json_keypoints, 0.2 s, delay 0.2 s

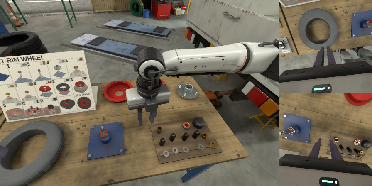R 400 -80 937, 0 0 -100, 6 -100 0, 36. L 331 359 998, 0 -1 -100, 0 -100 1, 12. Base. Camera 149 -13 1363, 68 -11 -72, -16 -99 0
{"right": {"points": [399.1, -80.5, 1057.2, 398.0, -52.2, 937.4, 401.1, -107.7, 937.1]}, "left": {"points": [331.4, 359.8, 1117.8, 331.1, 343.1, 997.8, 331.0, 375.3, 997.7]}, "base": [0.0, 0.0, 0.000]}

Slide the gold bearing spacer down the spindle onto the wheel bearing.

{"right": {"points": [397.8, -139.6, 1021.8, 396.1, -112.1, 901.7, 399.2, -167.7, 901.9]}, "left": {"points": [331.3, 359.5, 1117.7, 331.0, 343.2, 997.7, 331.0, 375.4, 997.7]}}
